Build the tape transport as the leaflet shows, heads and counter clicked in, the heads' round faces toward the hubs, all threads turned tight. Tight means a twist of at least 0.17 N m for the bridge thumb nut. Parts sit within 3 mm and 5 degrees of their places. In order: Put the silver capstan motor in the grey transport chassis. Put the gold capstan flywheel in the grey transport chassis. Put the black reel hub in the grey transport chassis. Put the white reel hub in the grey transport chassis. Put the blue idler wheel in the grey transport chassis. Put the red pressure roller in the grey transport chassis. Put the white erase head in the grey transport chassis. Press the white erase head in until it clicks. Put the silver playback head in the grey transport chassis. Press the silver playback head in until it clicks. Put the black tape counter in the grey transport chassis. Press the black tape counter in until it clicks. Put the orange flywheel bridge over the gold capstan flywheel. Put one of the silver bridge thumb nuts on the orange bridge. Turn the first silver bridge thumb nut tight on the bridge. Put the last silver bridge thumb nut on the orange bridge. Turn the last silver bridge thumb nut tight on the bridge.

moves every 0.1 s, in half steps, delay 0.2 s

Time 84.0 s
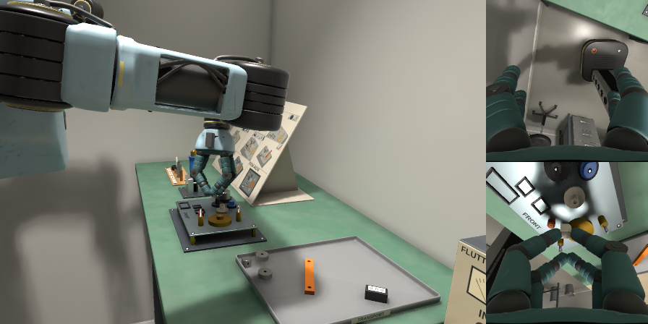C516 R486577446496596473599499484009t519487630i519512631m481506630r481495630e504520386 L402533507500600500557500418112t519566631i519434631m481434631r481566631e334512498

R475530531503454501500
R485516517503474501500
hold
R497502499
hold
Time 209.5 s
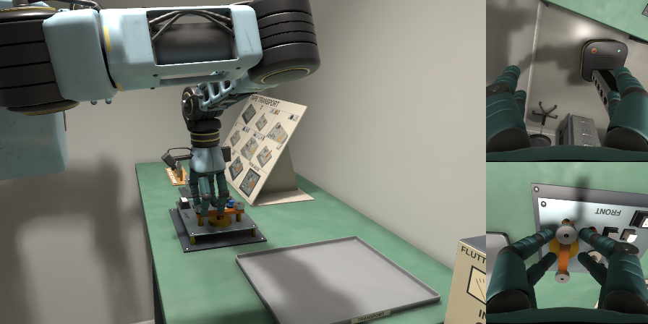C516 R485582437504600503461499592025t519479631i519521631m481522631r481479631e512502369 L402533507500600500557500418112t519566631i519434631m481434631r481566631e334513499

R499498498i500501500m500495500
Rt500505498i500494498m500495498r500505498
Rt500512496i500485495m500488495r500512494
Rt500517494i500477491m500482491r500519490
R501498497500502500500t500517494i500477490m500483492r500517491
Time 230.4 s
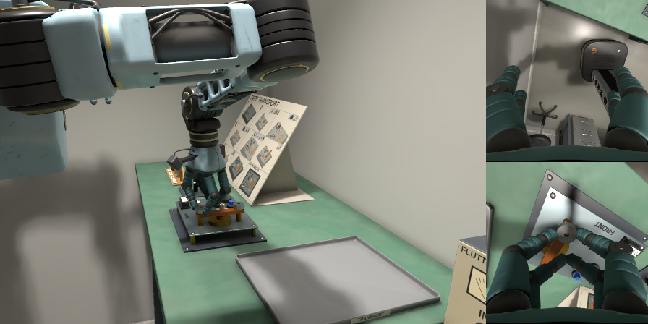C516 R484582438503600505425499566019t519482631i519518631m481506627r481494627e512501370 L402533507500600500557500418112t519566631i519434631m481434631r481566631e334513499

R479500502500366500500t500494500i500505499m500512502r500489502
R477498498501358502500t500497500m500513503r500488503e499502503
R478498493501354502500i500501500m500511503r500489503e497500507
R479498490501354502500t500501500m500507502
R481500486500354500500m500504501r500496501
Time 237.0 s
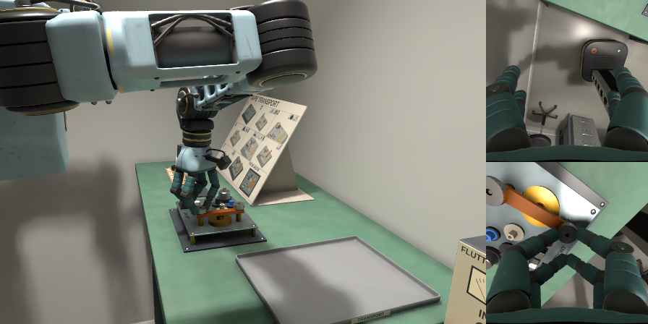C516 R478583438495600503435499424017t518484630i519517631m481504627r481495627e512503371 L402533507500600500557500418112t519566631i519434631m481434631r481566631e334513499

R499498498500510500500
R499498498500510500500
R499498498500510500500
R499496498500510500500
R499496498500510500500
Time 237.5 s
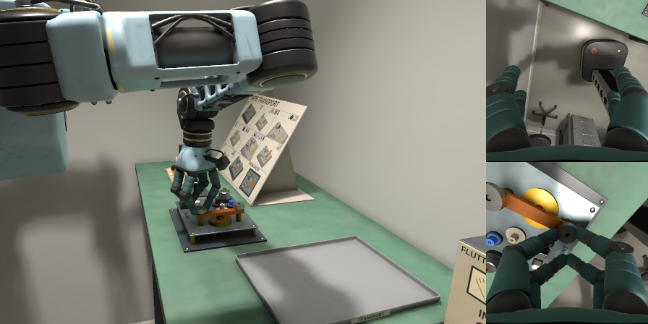C516 R478583438495600503431499428017t518484630i519517631m481504627r481495627e512503371 L402533507500600500557500418112t519566631i519434631m481434631r481566631e334513499

R499496498502510499500
R499498498502510499500
R500498500500514500500
R502498499499520498500
R498498497500498500500
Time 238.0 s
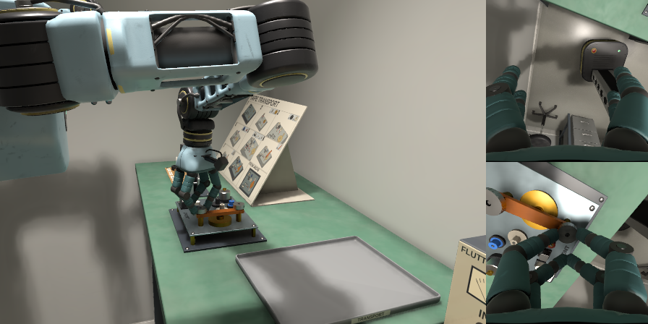C516 R478583438495600504426499432017t518484630i519517631m481504627r481495627e512503371 L402533507500600500557500418112t519566631i519434631m481434631r481566631e334513499

R498498497t501532481i500454464
hold
hold
hold
Rt500526487i500462476m500474481r500526481
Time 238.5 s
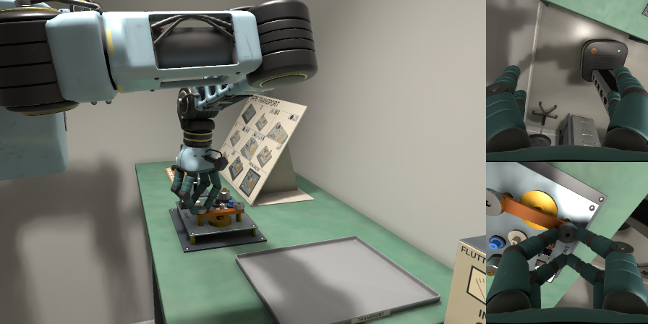C516 R478583438495600504427499432017t519484630i519517631m481504627r481495627e512503371 L402533507500600500557500418112t519566631i519434631m481434631r481566631e334513499

Rt500509497i500485495m500490495r500510495
Rt500499500i500501500m500501500r500499500
Rt500497500i500503500m500503500r500497500
Rt500495500i500505500m500504500r500495500
Rt500493500i500506499m500512502r500488502
Rm500514503r500487503
Rt500498500i500502500m500513503r500488503
hold
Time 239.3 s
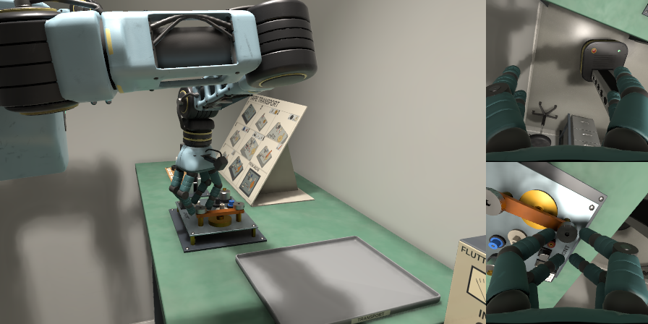C516 R478582438495600504426499432031t519477631i519524631m481513628r481487628e512503371 L402533507500600500557500418112t519566631i519434631m481434631r481566631e334513499

Ri500499500r500496501
Ri500499500m500503501r500497501
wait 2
Rt500511500i500489500m500490500r500510500
Rt500508498i500487496m500486496r500513496
R499498496t500503500i500497500m500495500r500504500
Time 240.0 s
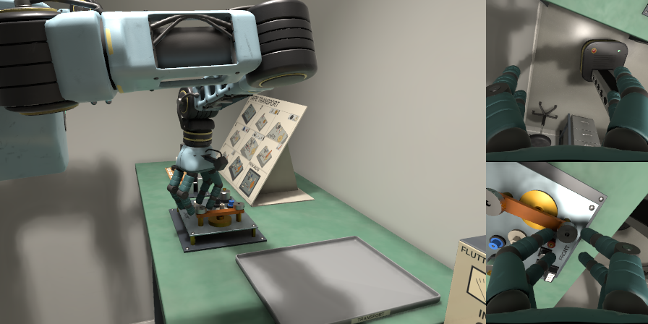C516 R478582438495600504426499432032t519476631i519524631m481524631r481476631e512503371 L402533507500600500557500418112t519566631i519434631m481434631r481566631e334513499

Rm500496500r500504500
Rt500513496i500481493m500484494r500516494
Rt500527487i500462478m500466478r500534479
Rt500535479i500453463m500458464r500542465
Rt500533479m500466469r500534470
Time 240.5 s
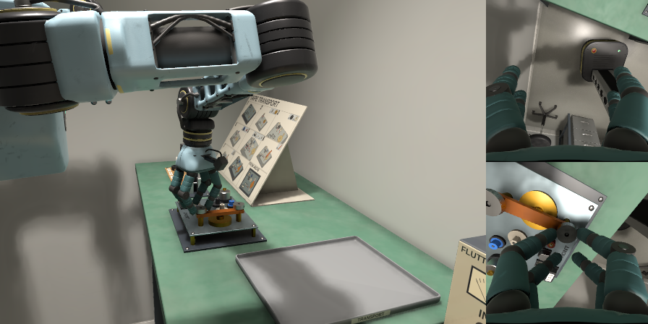C516 R478582438495600504426499432020t519482631i519518631m481512630r481488630e512503371 L402533507500600500557500418112t519566631i519434631m481434631r481566631e334513499

R501498497500504500500t500533479i500453462m500466470r500534470
R501498497500510500500t500533480
R501498497502516499500
R502498499502520499500
R502498499500522500500
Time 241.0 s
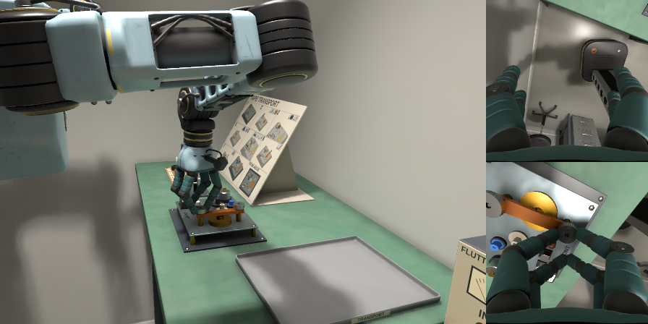C516 R478582438495600504424499434017t518484630i519517631m481504626r481495626e512503371 L402533507500600500557500418112t519566631i519434631m481434631r481566631e334513499

R502498499500522500500
R502498499500520500500
R501498497502516499500
R499498498502512499500
R498498497500496500500
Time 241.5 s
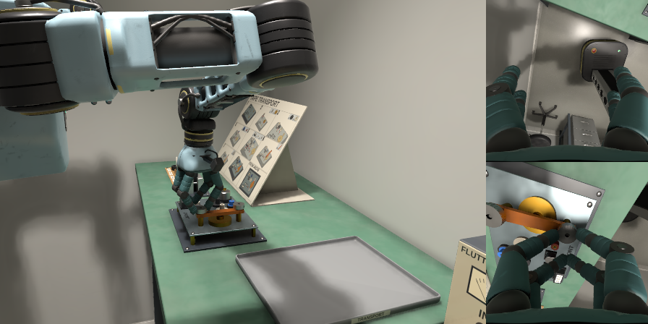C516 R479582439496600505416499445017t517484630i519517631m481504626r481495626e512503370 L402533507500600500557500418112t519566631i519434631m481434631r481566631e334513499

R499500496
hold
hold
hold
Rt501520491i500469483m500479486r500521486
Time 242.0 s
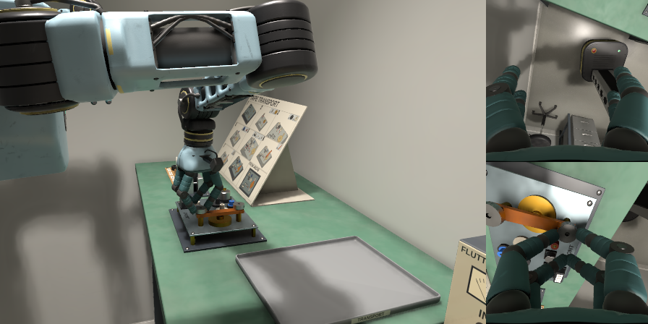C516 R479583439495600505417499445017t518484630i519517631m481504626r481495626e512503370 L402533507500600500557500418112t519566631i519434631m481434631r481566631e334513499

Rt500502499i500497499m500498499r500502499
R499498496t500498500i500502500m500502500r500498500
Rt500496500i500504500m500504500r500496500
Rt500495500i500505500m500510501r500490501
Rt501493501i500506500m500513503r500488503
Rt501496501i500503500m500512503r500488503
Rt501499501i500501500m500509503r500491503
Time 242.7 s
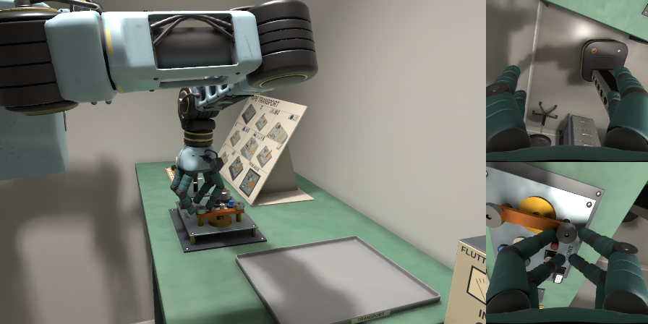C516 R479582439496600504417499445028t518478630i519522631m481511628r481488627e512503370 L402533507500600500557500418112t519566631i519434631m481434631r481566631e335513499

Rm500506501
Rm500504501r500496501
hold
hold
Rt500511500i500490500m500490500r500510500
Rt500508498i500489497m500489497r500511497
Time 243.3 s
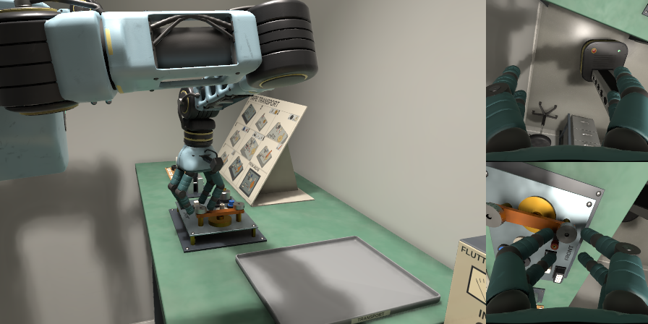C516 R479582439496600505417499445032t519476631i519524631m481523631r481477631e512503370 L402533507500600500557500418112t519566631i519434631m481434631r481566631e335513499

Rt500520492i500470487m500470487r500530487
Rt500529483i500458472m500460472r500540472
R501498497500504500500t500532480i500455465m500462469r500538469
R501498497500510500500t500533480i500454464m500467473r500533473
R502498496500516500500
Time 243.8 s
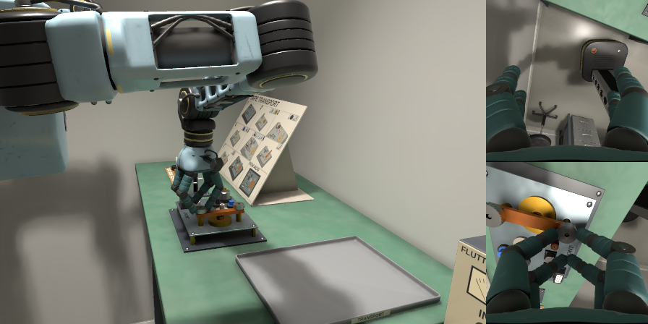C516 R479583439496600505417499445018t519483630i519518630m481505625r481495625e512503370 L402533507500600500557500418112t519566631i519434631m481434631r481566631e334513499

R502498496500520500500t500532481
R502498496500520500500i500454464
R502498496500522500500
R502498496500522500500
R502498496500522500500
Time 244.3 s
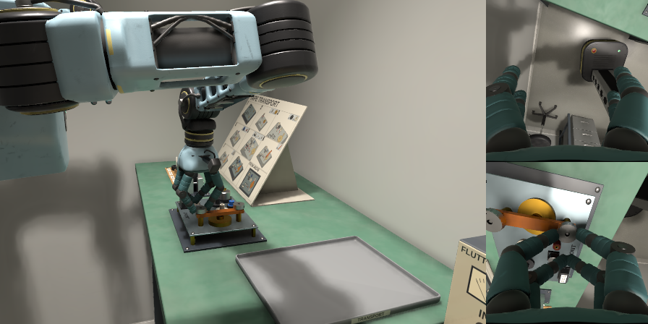C516 R479583439496600505412499453017t518484629i519517630m481505626r481495626e512503370 L402533507500600500557500418112t519566631i519434631m481434631r481566631e334513499

R502498499500518500500
R501498497
hold
hold
hold
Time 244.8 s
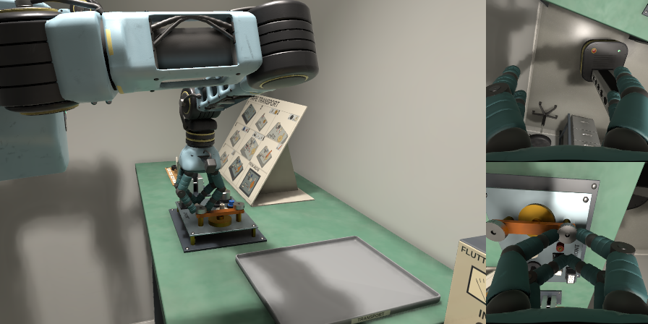C516 R480583439496600505407498464017t518484629i519517630m481505626r481495626e512503370 L402533507500600500557500418112t519566631i519434631m481434631r481566631e334513499

R501498497501508497500
R501498497501514497500
R502498499500520500500
R502498499500522500500
R502498499500520500500
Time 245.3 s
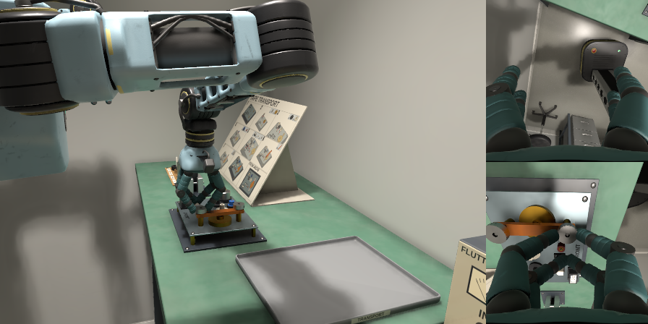C516 R480583439497600506405499469017t518484629i519517630m481505626r481495626e512503370 L402533507500600500557500418112t519566631i519434631m481434631r481566631e334513499

R502498499500518500500
R501498497
hold
hold
Ri499454463
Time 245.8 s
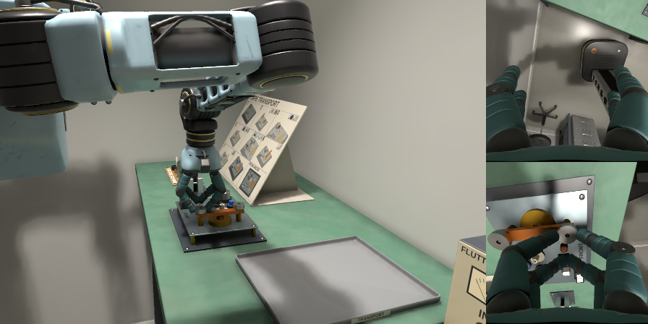C516 R480583439497600506402498479017t517484629i519517630m481505626r481495626e512503370 L402533507500600500557500418112t519566631i519434631m481434631r481566631e334513499

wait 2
Rt501517493i499472486m500481489r500519489
Rt500501500i500501500m500499500r500499500
Rt500498500i500502500m500502500r500498500
Rt500496500i500504500m500504500r500496500
Ri500503500
R501498497t500498500r500498500
